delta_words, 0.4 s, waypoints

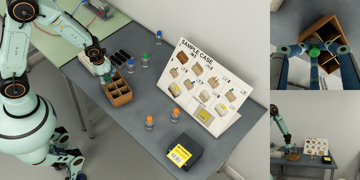R -157 1122 909, 17 98 8, 80 -9 -60, 20, tips 0 -19 146, 14 7 144, -17 8 145. Base. Camera 1217, -1 80 60, 100 1 0

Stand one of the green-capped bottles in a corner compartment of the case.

R down 2 away 1 tipaway 0 open 2t500497500i502501500m498501500 B500500500
